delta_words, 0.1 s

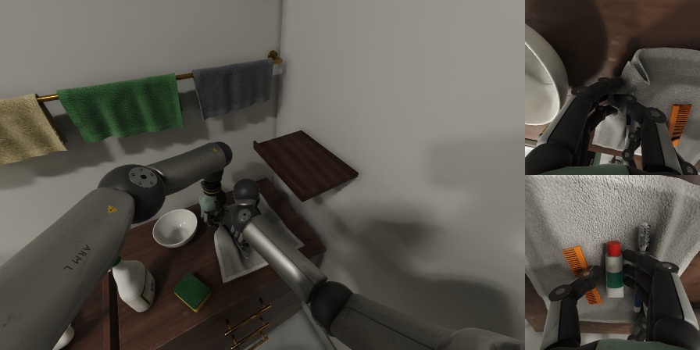R -48 678 425, -1 100 2, -80 0 -60, 29, tips 0 -24 145, 23 23 147, 0 23 147, -23 23 147. L -180 668 481, -9 99 -11, 87 13 48, 2, tips 0 10 144, 23 6 143, 0 -10 148, -23 2 144. Base. Head -8 42. Camera 706, 0 67 74, 100 0 0

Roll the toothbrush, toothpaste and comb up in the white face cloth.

R right 1 down 1 tipaway 0 close 6t500505499i500497499m500497499r500497499 L right 0 close 2t500488494i500501499m500511495r500501499 B500500500
